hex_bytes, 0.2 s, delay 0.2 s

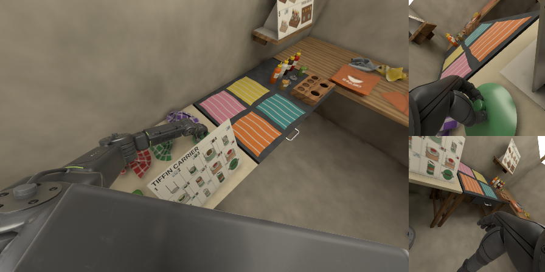R 395 552 -131, 0 100 0, 17 0 98, 81, tips 13 -10 103, 18 89 104, 3 90 105, -11 90 102, -24 88 86. L -12 709 441, 0 100 0, -73 0 -69, 18, tips 13 -22 104, 20 -52 105, 5 -53 105, -8 -34 55, -18 -33 50. Base. Head 10 58. Camera 1539, 0 85 53, 100 0 0

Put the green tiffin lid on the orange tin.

800800800800800800000800800800800800800800800800800800800800800800800800800800800800FCA80080080080180F7FE80581E7FA8008008008017F37EE800800800800800
